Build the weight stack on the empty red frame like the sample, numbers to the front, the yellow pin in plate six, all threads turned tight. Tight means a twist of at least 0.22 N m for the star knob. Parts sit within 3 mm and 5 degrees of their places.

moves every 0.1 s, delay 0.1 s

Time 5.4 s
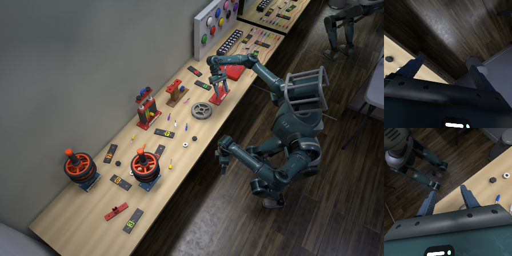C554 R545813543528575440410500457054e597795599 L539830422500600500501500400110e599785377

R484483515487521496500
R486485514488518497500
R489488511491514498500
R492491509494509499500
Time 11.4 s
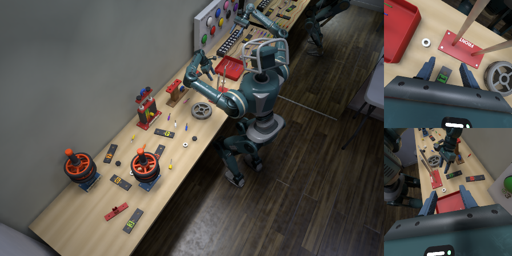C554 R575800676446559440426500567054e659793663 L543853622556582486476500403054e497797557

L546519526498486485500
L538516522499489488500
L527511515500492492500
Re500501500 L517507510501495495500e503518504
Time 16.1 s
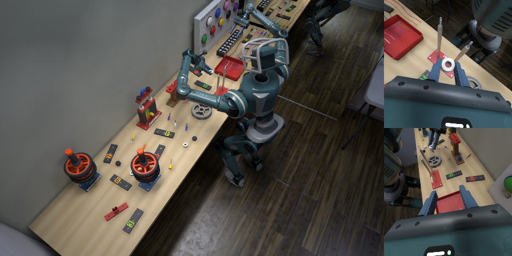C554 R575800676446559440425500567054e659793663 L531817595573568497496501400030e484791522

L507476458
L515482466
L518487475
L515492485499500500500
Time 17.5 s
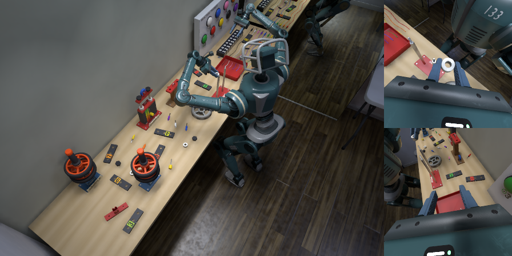C554 R575800676446559440426500567054e659793663 L542807582573568497495500400030e484788515

L509508517
L505514509
L502517504500500499500
L500517501
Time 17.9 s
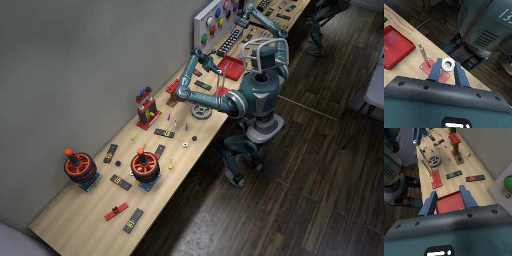C554 R575800676446559440426500567054e659793663 L545812588573568497495501400030e484790519

L500515500
L500515500
L499520500
L499527500
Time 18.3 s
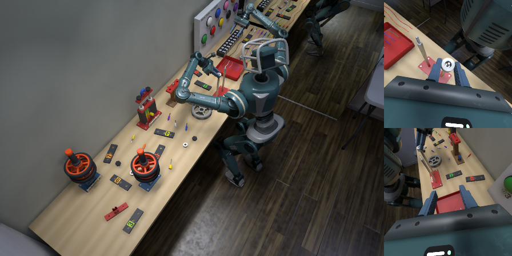C554 R575800676446559440426500567054e659793663 L545819588573568497495501400030e483794519

L500535500
L500539500
L500541500
L500542500
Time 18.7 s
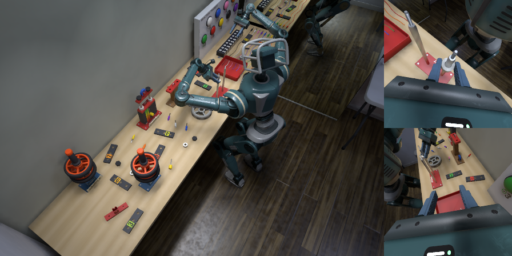C554 R575800676446559440426500567054e659793663 L545835588573568497495501400030e482801519

L500541500500500500500
L499541500
L499542501
L500541501
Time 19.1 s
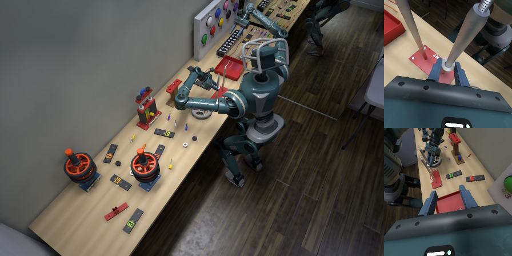C554 R575800676446559440426500567054e659793663 L545851588574568496495500400030e481808519

L500538501
L500534500500500500500
L500524500
L500516500
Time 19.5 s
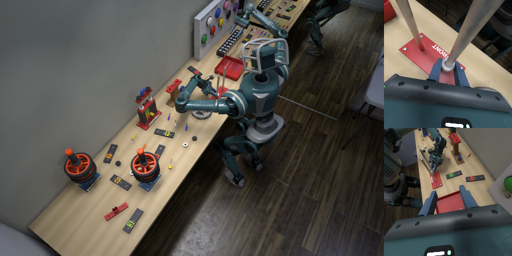C554 R575800676446559440426500567054e659793663 L545870588574568496495500400029e482817520

L500511501500500500500
L500509501
L500505500
hold
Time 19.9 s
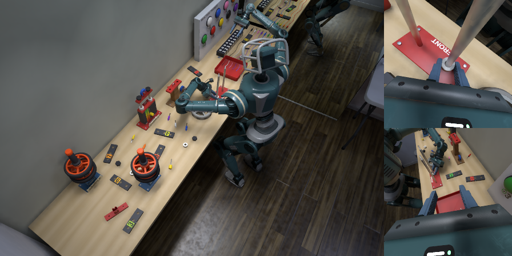C554 R575800676446559440426500567054e659793663 L545874588574568496494500400029e482819521

hold
L500499500500500500521
L499499501500500500525
hold
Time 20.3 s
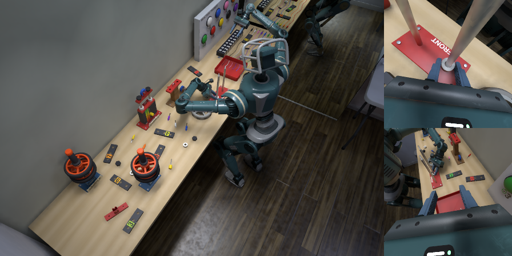C554 R575800676446559440426500567054e659793663 L545874588573568496495500400041e482819521

hold
hold
R501501501 L499499500
R503507504 L494494500
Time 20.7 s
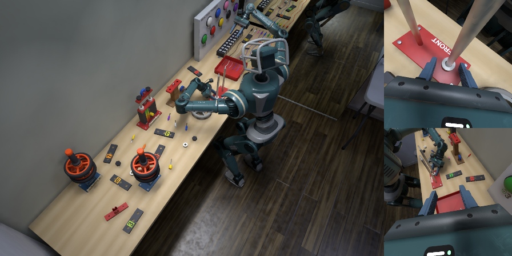C554 R575800676446559440425500567054e659793663 L545874588574568496494500400054e482819521

R507514507 L488488501
R511523512 L484483501500499499500
R515531516 L481478502500496499500
R518539521500502500500 L477472503500489498500
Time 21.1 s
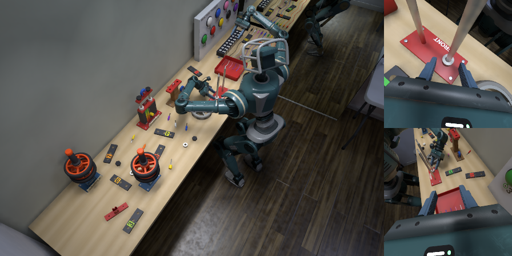C554 R580810681446559440426500567054e662797664 L538867589574567498497500400054e482816517

R520543523501505499500 L474466504500482497500e498486472
R521545525502508498500 L472461505500477496500e499483464
R521546525502510497500 L472458506501474495506
R521546526502511497500 L472459506502473495500
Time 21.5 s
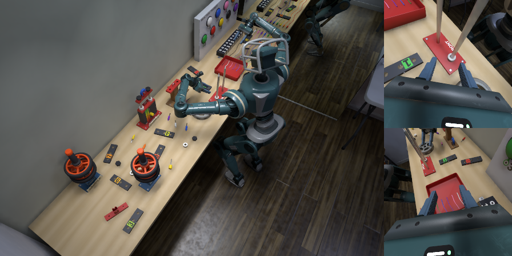C554 R589829691442562447433500574054e668804662 L526850591574563524530500405054e482810503

R521545526503511497500 L472459506502473496510
R520545525503511497500e510509496 L471459506502473496500
R520544525502511497500e507508498 L470459506503474496500
R518539522501510498500e505507498 L471463505503477496500
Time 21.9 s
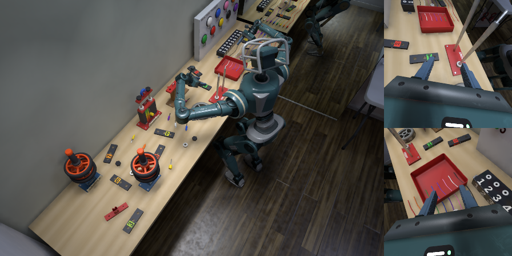C554 R598849703437566460446500584054e673809661 L512832593562557555566501425064e485805489

R515533518501508498500 L475469504503481497500
R510523513501505498500 L481477503502487499500
R506514509501503499500 L487485502501492499500
R503507504 L494493501
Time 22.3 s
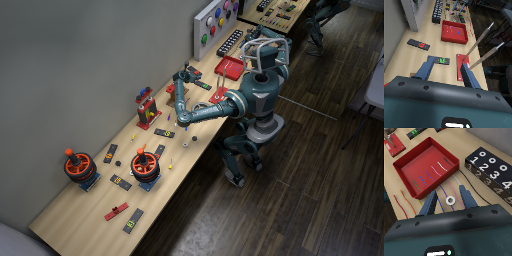C554 R603860709435568466454500589054e672811661 L503821594550553569581500441064e487804483

hold
L500500500
hold
R500501500
R500508499
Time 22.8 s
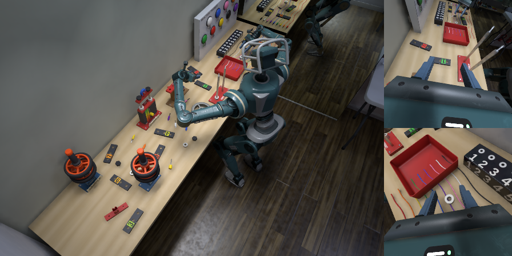C554 R604861709435568466454500589054e673811661 L503820594550553569581500441064e487804483

R501516498
R501523497
R502528497
R501526498
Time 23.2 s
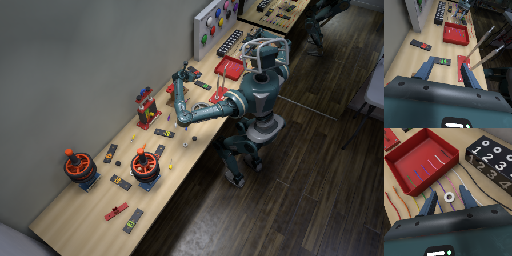C554 R604869708435568466454500589054e673813661 L503820594550553569581500441064e487804483

R500522499
R500515500
R500510500
R500505500
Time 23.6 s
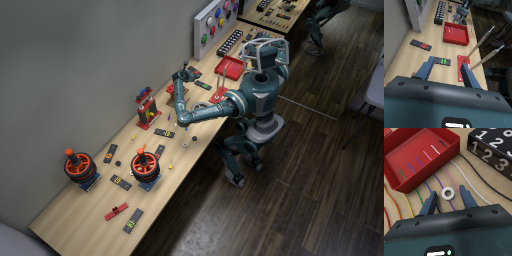C554 R604878707435568466454500589054e671817661 L503820594550553569581500441064e487804483

hold
hold
R500500500500499500463
hold
hold
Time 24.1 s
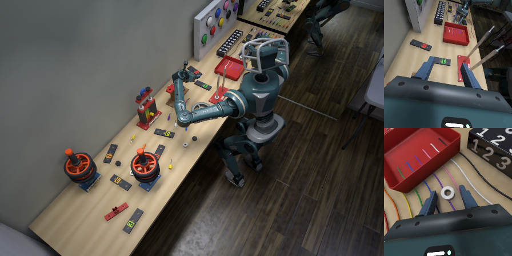C554 R604878707435568466453500588054e670818661 L503820594550553569581500441064e487804483

R500500500500501500460
R500500500500501500465
hold
hold
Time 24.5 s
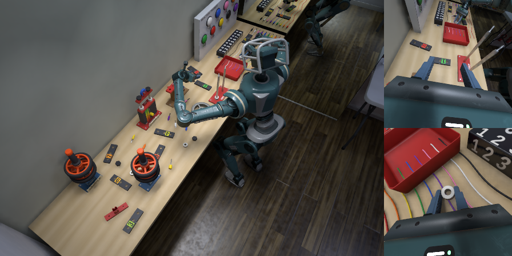C554 R604878707435568466454500589029e670818661 L503820594550553569581500441064e487804483

R500499500
R500493500
R500484499
R499477497500499500500
R498473493500498500500
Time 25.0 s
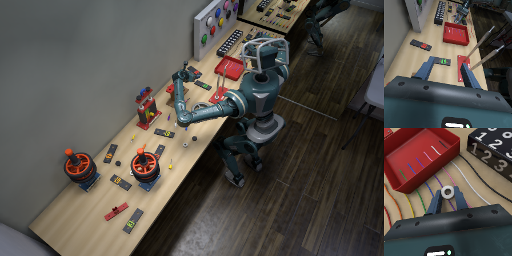C554 R604875707435568466454500589029e672816661 L503820594550553569581500441064e487804483

R494469483500496500500
R490466473500495500500
R486464465500494500500
R484464459500493500500
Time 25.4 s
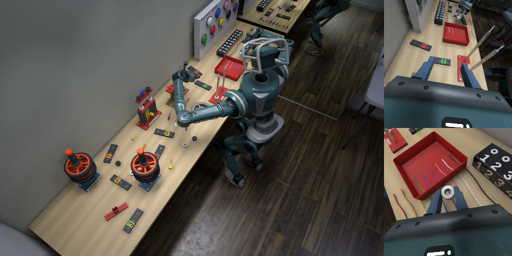C554 R601859698437568463449500586029e680811658 L503820594550553569581500441064e487804483

R483465455500493500500
R483467454499493500500e510491494
R483469453499492500500e505492496
R483471452500492500500e502493497
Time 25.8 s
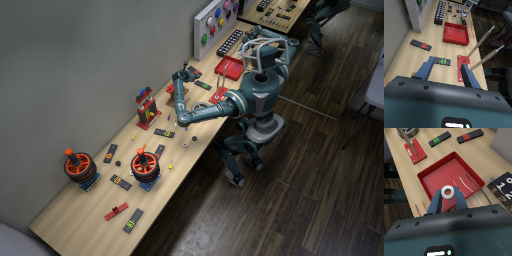C554 R593844678442568456440500580029e684807655 L503820594550553569581500441064e487803483

R482471451500492500500
R482472451499492500500
R482473450499492500500
R483475450500492500500
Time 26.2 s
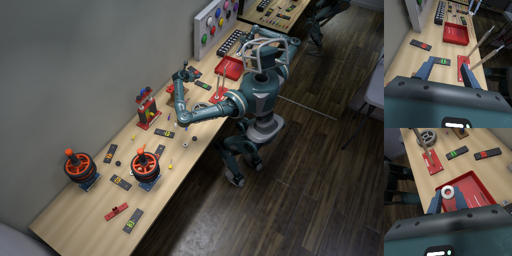C554 R586832657447568450431500572029e683805656 L503820594550553569581500441064e487804483

R482475449500492500500
R482475449499492500500
R482476449499493500500e478485509
R482477450500493500500e476483509
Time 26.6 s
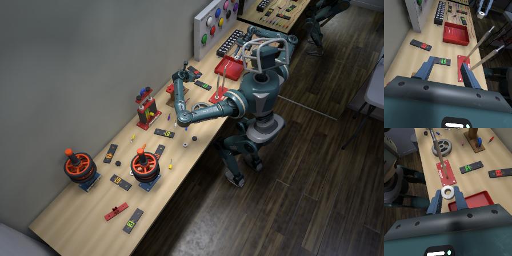C554 R578820634454568444423500563029e675800659 L503820594550553569581500441064e487804483

R483478452500493500500e473484509
R485479456500494500500e473483507
R487482463499496501500
R489486470499497501500
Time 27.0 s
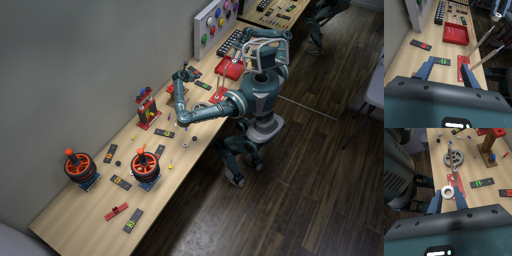C554 R571811613460569440417500556029e663792662 L503820594550553569581500441064e487804483

R493490479500498500500
R495493486500498500500
hold
R499499499
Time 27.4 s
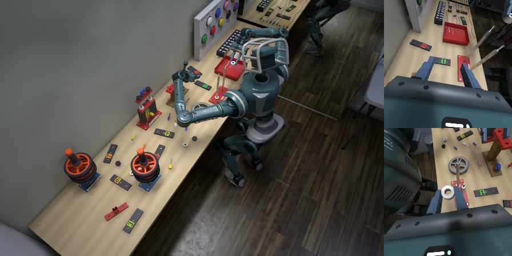C554 R568807605461568438415500553029e657789663 L503820594550553569581500441064e487804483

hold
hold
R499500500
R491501502
R482501504
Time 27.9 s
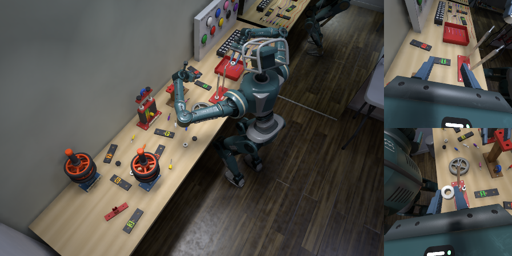C554 R567806605461568438415500553029e656789663 L503820594550553569581500441064e487804483

R476502504499500500500
R475504504
R482510504
R490516502
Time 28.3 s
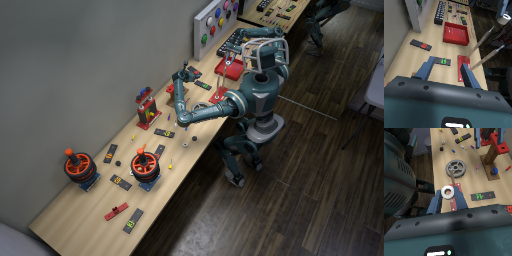C554 R558808606461568437415501553029e649789664 L503820594550553569581500441064e487804483

R497517501
R500516500
R500515500
R500515500
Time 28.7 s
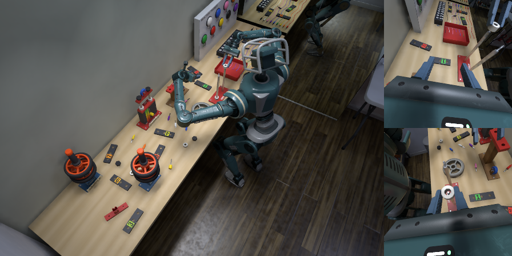C554 R556816607461568437415500553029e647793665 L503820594550553569581500441064e487804483

R500520501
R500528501
R500535500
R500540500
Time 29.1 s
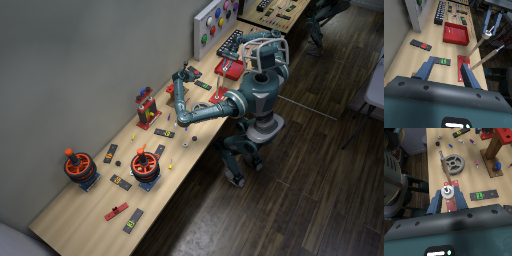C554 R556826607461568437415500553029e648798666 L503820594550553569581500441064e487804483

R499541500
R499541501
R499541501
R499541501
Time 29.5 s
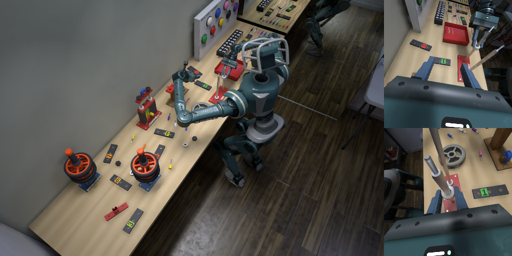C554 R556844607461568437415500553029e648807667 L503820594550553569581500441064e487804483

R499542501
R499541501
R499538501
R500533501
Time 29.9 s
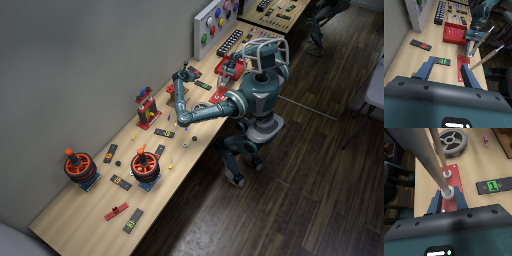C554 R556863606462568437415500552029e647815666 L503820594550553569581500441064e487804483

R500525501500501500500
R500516500
R500511500
R500508500
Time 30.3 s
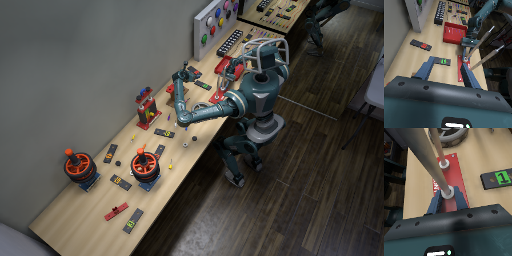C554 R556873606461568437415501553029e647819666 L503820594550553569581500441064e487804483

R500505500
hold
hold
hold
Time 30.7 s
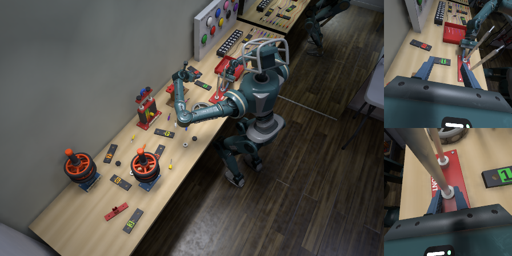C554 R556875606461568437415501553029e647820666 L503820594550553569581500441064e487804483

R500499500499500500521
R500499501499500500525
hold
hold
hold
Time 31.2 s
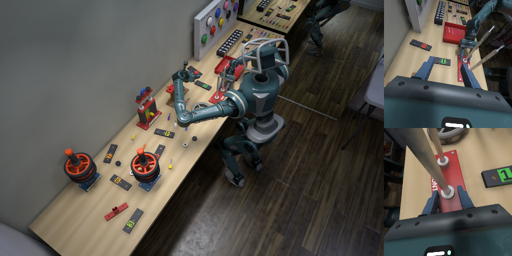C554 R556874607461567437415501553053e647820666 L503820594550553569581500441064e487804483

R501499501 L500501498
R504493505 L502504492500501500500
R507487510 L504507485499503501500
R509482514 L506509478497511503500
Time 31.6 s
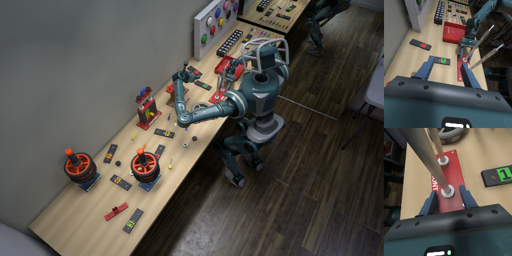C554 R557872608461567437415501553054e650819666 L504822592550553568580500440064e488805481

R508477517500502500500 L507511474496519504500
R501469523500509501500 L507513471495524505500
R493462527499516501500 L508514469495527507500
R485456531498521501500 L507514469496528507500
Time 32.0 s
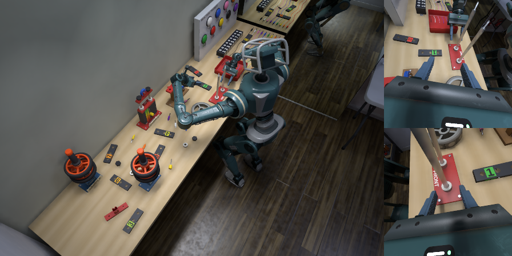C554 R559860617455567441421500561054e658813665 L507827580564561547559501419064e487805482

R480454533498525502503e510477497 L506515470496528507500e496497512
R476455534498527502500e504474499 L506516472497528508500e497495510
R475457534498528502503 L506516474498528508500
R473458536499529503500 L504518477499528508500
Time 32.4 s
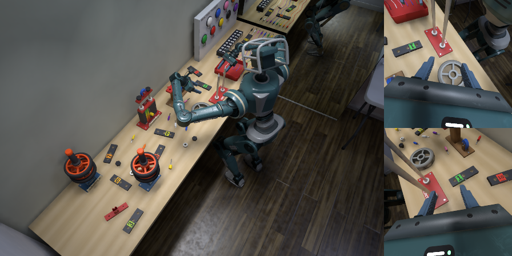C554 R551843630436564457445501584057e660805665 L510833569570569519525501403064e486804485

R472459537499529503503 L503520481499528508500
R472460538499529503500 L503522491500529507500
R472461538499529503503 L502523501501529506500
R471462540499528503500 L499519510502528506500
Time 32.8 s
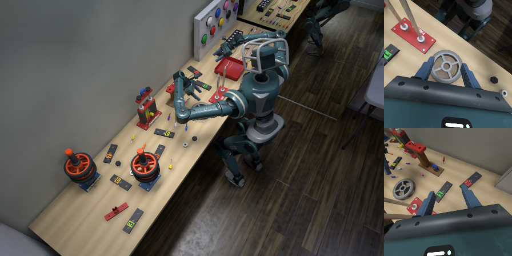C554 R537823648421561492491501600066e653792664 L512843561561578486476501403064e483805496

R471464540500527503500 L497515515502528506500
R474469536500523503500e472478495 L497512519503528505500e496497542
R479475530500518502500 L497511520503528504500e500493539
R485483522500513501500 L496509520503528503500e503485538
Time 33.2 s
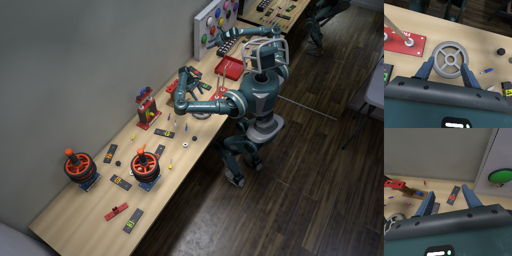C554 R524808665421557521527501596066e641782662 L511849568544583465437501422064e481804514

R490490514501508501500 L496508521503529502500e507475539
R495496507 L496507522503529502500e510473538
R499499502 L496506521503528501500e511480534
L495506522502529501500e513482533
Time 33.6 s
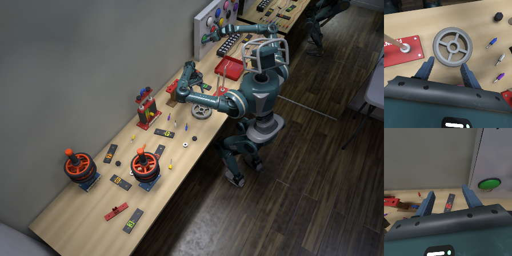C554 R521804670423556530537501593066e638781661 L509853577523586454410501457064e485794531

L495505523501529501500e514486532
L496505523501529500500e516486531
L496505523500529499500e516490528
L495504523499529500500e514497525
